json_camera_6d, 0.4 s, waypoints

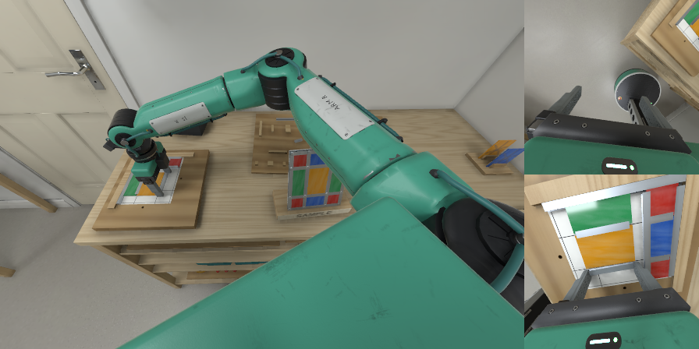R -312 21 633, 0 62 79, -3 -79 62, 81. L -508 146 231, 0 62 79, 88 -37 29, 110. Base. Head -28 52. Camera 547, 0 -62 -79
{"right": {"position": [-0.312, 0.021, 0.633], "rotation": [-1.000, 0.019, -0.021, -0.028, -0.787, 0.616], "gripper": 0.081}, "left": {"position": [-0.508, 0.146, 0.231], "rotation": [-0.470, -0.694, 0.545, 0.883, -0.369, 0.291], "gripper": 0.110}, "base": [0.000, 0.000, 0.000], "head": [-0.489, 0.904]}

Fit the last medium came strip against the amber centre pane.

{"right": {"position": [-0.312, 0.022, 0.634], "rotation": [-1.000, 0.017, -0.017, -0.024, -0.785, 0.619], "gripper": 0.096}, "left": {"position": [-0.508, 0.146, 0.231], "rotation": [-0.470, -0.695, 0.545, 0.883, -0.369, 0.291], "gripper": 0.110}, "base": [0.000, 0.000, 0.000], "head": [-0.489, 0.904]}
